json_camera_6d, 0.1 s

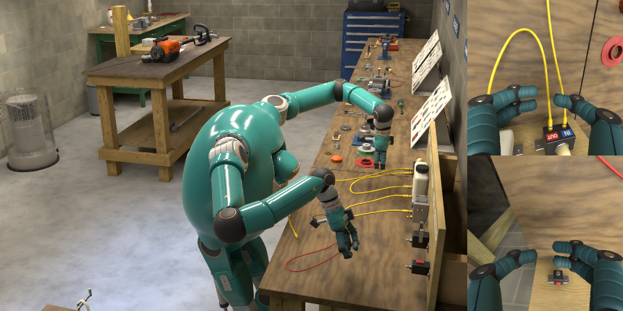R 339 283 1505, 38 92 13, 36 -27 89, 21, tips 0 -20 129, 12 18 130, -12 18 130. L 576 34 2060, 11 81 58, 31 -58 75, 21, tips 0 20 129, 12 -18 130, -12 -19 131. Base. Camera 954, -3 -92 -38
{"right": {"position": [0.339, 0.283, 1.505], "rotation": [-0.849, 0.296, 0.437, 0.363, -0.274, 0.891], "gripper": 0.021, "thumb": [0.000, -0.020, 0.129], "index": [0.012, 0.018, 0.130], "middle": [-0.012, 0.018, 0.130]}, "left": {"position": [0.576, 0.034, 2.060], "rotation": [-0.945, -0.095, 0.313, 0.308, -0.580, 0.754], "gripper": 0.021, "thumb": [0.000, 0.020, 0.129], "index": [0.012, -0.018, 0.130], "middle": [-0.012, -0.019, 0.131]}, "base": [0.000, 0.000, 0.000]}

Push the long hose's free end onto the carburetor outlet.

{"right": {"position": [0.338, 0.284, 1.504], "rotation": [-0.848, 0.296, 0.438, 0.363, -0.276, 0.890], "gripper": 0.021, "thumb": [0.000, -0.020, 0.129], "index": [0.012, 0.018, 0.130], "middle": [-0.012, 0.018, 0.130]}, "left": {"position": [0.575, 0.034, 2.058], "rotation": [-0.945, -0.095, 0.313, 0.308, -0.582, 0.753], "gripper": 0.021, "thumb": [0.000, 0.021, 0.130], "index": [0.012, -0.018, 0.131], "middle": [-0.012, -0.019, 0.131]}, "base": [-0.007, -0.012, -0.082]}
